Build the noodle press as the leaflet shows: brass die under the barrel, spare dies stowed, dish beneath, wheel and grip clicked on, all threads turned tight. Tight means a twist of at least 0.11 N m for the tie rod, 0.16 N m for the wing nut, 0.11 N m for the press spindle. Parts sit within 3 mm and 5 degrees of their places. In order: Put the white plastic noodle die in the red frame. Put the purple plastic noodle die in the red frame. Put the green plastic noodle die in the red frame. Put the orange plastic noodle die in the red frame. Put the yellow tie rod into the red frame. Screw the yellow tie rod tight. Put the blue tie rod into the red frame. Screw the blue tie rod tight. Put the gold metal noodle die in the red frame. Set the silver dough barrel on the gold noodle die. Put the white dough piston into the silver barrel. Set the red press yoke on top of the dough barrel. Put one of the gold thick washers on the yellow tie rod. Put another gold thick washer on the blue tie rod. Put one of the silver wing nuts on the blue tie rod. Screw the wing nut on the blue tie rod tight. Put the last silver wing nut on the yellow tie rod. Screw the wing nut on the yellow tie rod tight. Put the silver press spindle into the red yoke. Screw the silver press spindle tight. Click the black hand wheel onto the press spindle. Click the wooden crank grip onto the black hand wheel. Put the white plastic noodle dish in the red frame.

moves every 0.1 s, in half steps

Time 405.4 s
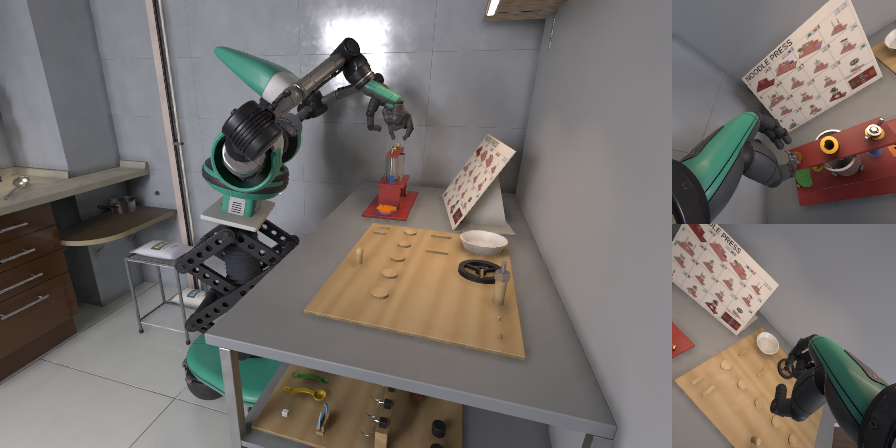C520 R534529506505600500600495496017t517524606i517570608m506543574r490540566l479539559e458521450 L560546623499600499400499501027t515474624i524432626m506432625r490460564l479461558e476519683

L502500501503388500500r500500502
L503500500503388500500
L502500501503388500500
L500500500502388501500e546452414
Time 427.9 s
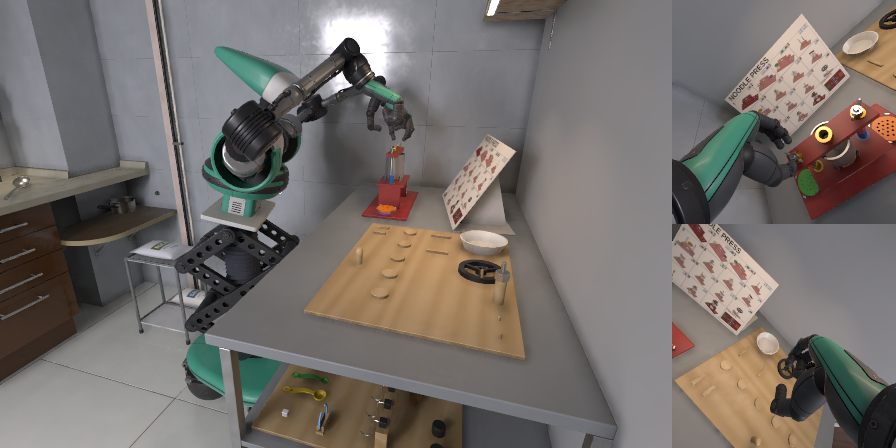C520 R534529506505600500600495496017t517524606i517570608m506543574r490540566l479539559e458521450 L561547623500600500404500530027t515474624i524432625m506432625r491461563l478460557e476522684

L500500500500388500500r500499503l501501502e524456462
L500498500500388500500l501501502
L501500498502388501500
L502500501503388503500
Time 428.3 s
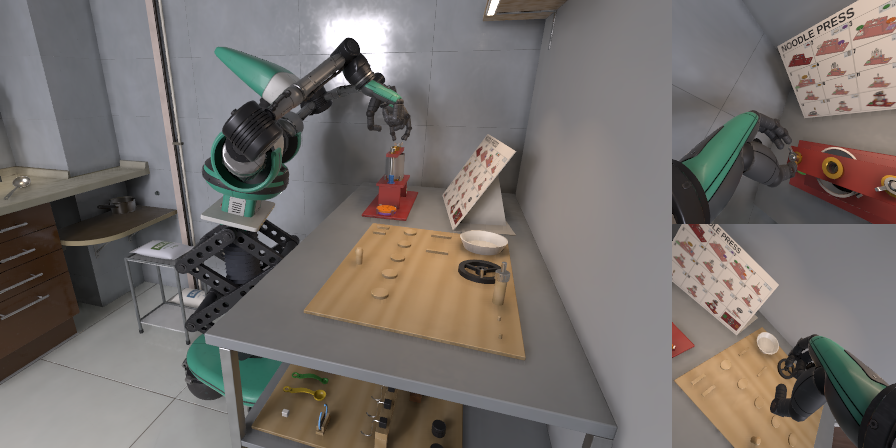C520 R534529506505600500600495496017t517524606i517570608m506543574r490540566l479539559e458521450 L561547623500600498412500453028t515475624i524432625m506432625r491460566l479461559e482513675

L500502500503390503500e548448412
L500500500502390501500
L499496502502390501500e546472408
L497502500502400504500e541484414
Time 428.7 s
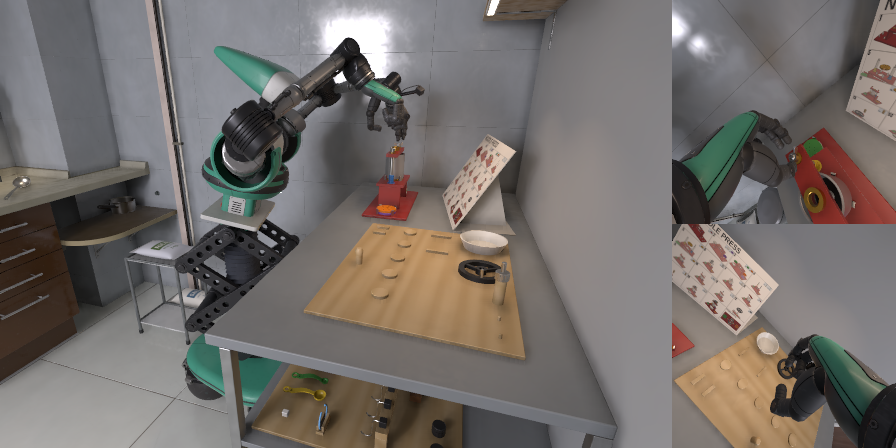C520 R534529505505600500600495496017t517524606i517570608m506543574r490540566l479539559e458521450 L561547623501600499471499404028t515475624i524432625m506432625r491460566l479461559e491505658

L498502499502418504500e524476418
L498500499502452501500
L497496500500482500500
hold
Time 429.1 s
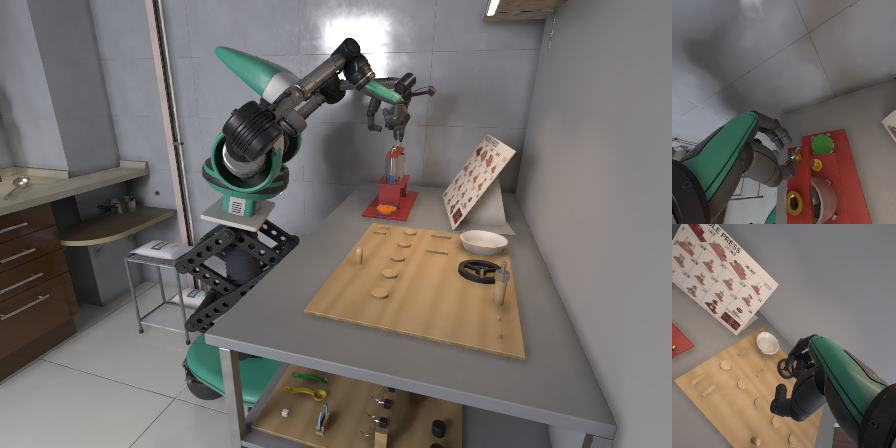C520 R534529505505600500600495496017t517524606i517570608m506543574r490540566l479539559e458521450 L561547623500600500509500400028t515475624i524432625m506432625r491460566l479461559e494502648

L500498500500500500500
L500504500t500497500i499503500m500503500
L500518500t500491500i499509500m500508500
L500530500502502501500t500498500i500502500m500501500
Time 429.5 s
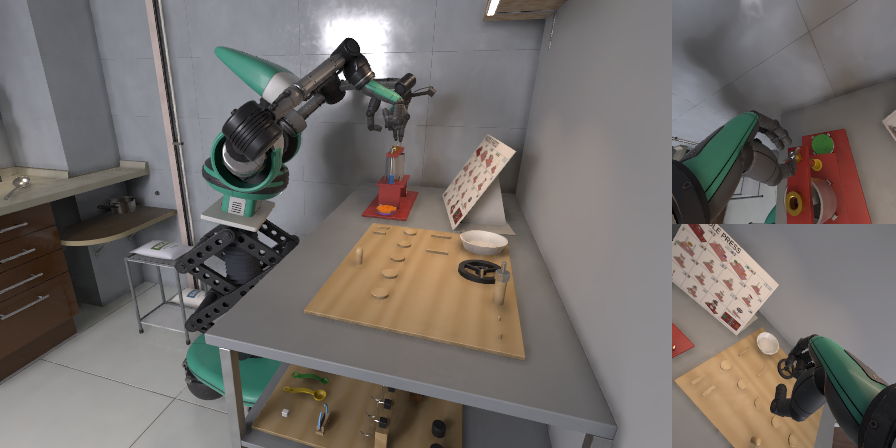C520 R534529505505600500600495496017t517524606i517570608m506543574r490540566l479539559e458521450 L561548623500600500509500400021t515471625i524436626m507436625r491460566l479461559e494502648

L500526500502512501500t500493498i500503499m500503499r499500499l500500499e498500506
L500514500500526500500t500497500i500504500m500504500r499500500l500500501
L498504499500554500500i500504500m500504500l500500501
L497502500500582500500t500503500i500504500m500504500r500500501
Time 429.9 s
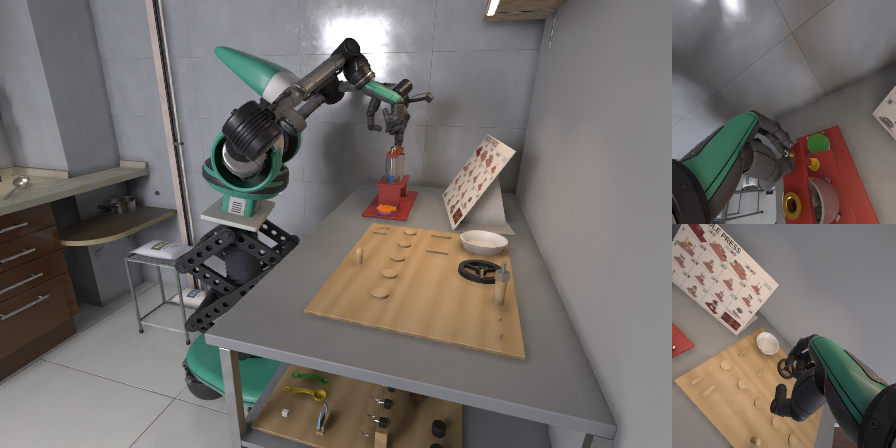C520 R535529505505600500600495496017t517524606i517570608m506543574r490540566l479539559e458521450 L561552623500600501490501401013t515467624i524439626m507440625r490460566l479461560e493502652

L498500499499604502500t500497499i500502499m500501499l500500499
L498500499499612502500t501490497i499505498m499504498r500499498l500500497
L500500497500616500500t501483495i498508497m499506497r500500497l501500497e459562602
L498498499498616499500t501485495r500500497l501499497
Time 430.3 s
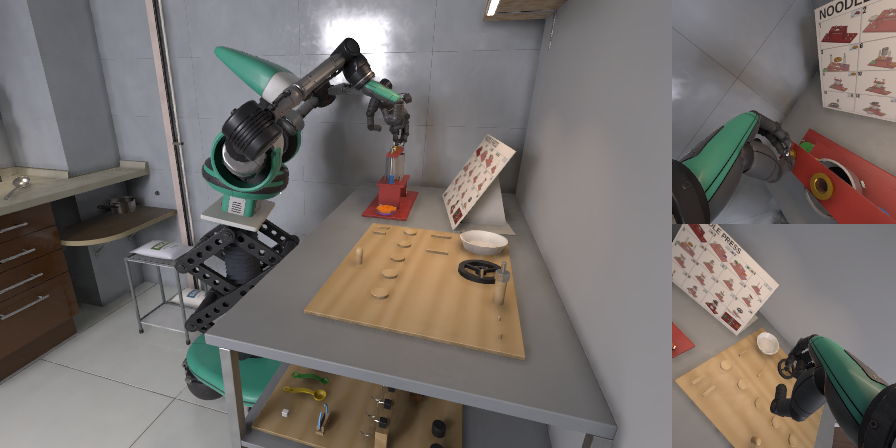C520 R534529506505600500600495496017t517524606i517570608m506543574r490540566l479539559e458521450 L561552623499600500423499436010t515465624i523440625m506441624r490460564l479461558e484509670

L500500500498616499500i499509497m500506497r500500497l501499497
L500500500500618500500t502486495i499509497r500500497
L500500500500618500500m500506498r500500497l500500498
L500500500500618500500m500505498r500499497l500500498e480542530
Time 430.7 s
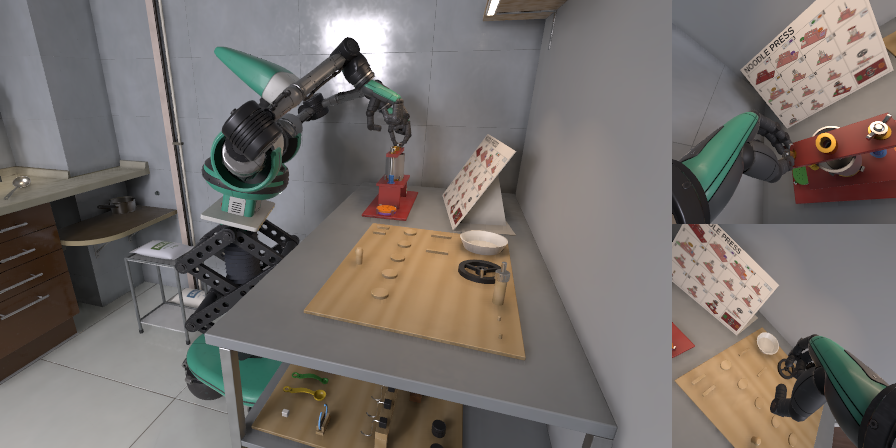C520 R534528506505600500600495496017t517524606i517570608m506543574r490540566l479539559e458521450 L560552623499600501401499515009t515465624i523441625m506442624r490460561l479460554e477523684

L502500501500618500500
L502500501499618502500t502485495r500499497l500499498
L500500500499618502500
L501500498499616502500e558504462
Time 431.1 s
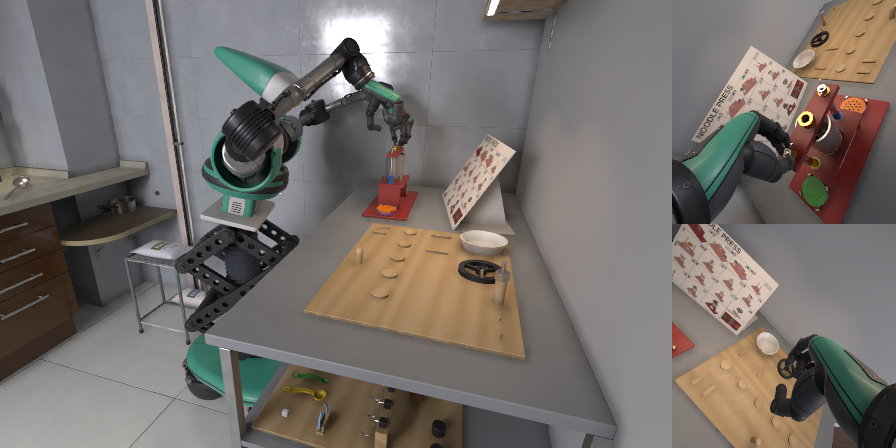C520 R534529506505600500600495496017t517524606i517570608m506543574r490540566l479539559e458521449 L560552624500600501444499583008t516465624i523441625m506443624r490459557l478459552e480528684

L500500497499610502500t500486495m500504499r500499499l500499499
L500498497499598502500t500489496i499506498m500503499
L500496497500562503500t500496499i500502500m500501500
L500492497500520503500t500501500i500499500m500499500r500501501l500501501
